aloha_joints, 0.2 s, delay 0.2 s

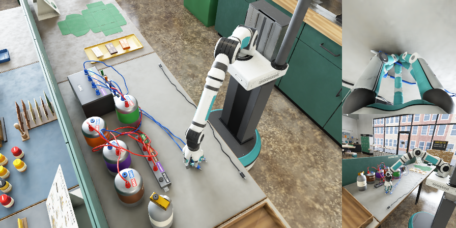R joints -33 62 78 1 41 133, 580 345 15, 0 1 -100, -18 -98 0, 14, tips 0 -14 147, 13 -4 147, 10 11 147, -11 11 147, -21 -7 147. Torso joints 748. Base. Camera 1008 910 1285, -30 -56 -78, -88 47 0
[-0.581, 1.074, 1.357, 0.012, 0.710, 2.322, 0.09, 0.000, -0.014, 0.147, 0.013, -0.004, 0.147, 0.010, 0.011, 0.147, -0.011, 0.011, 0.147, -0.021, -0.007, 0.147, 0.748, 0.000, 0.000, 0.000]

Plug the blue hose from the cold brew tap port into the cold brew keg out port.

[-0.582, 1.079, 1.358, 0.008, 0.701, 2.326, 0.05, 0.000, 0.008, 0.133, -0.014, 0.004, 0.126, -0.009, -0.012, 0.126, 0.009, -0.012, 0.126, 0.013, 0.004, 0.126, 0.747, 0.000, 0.000, 0.000]
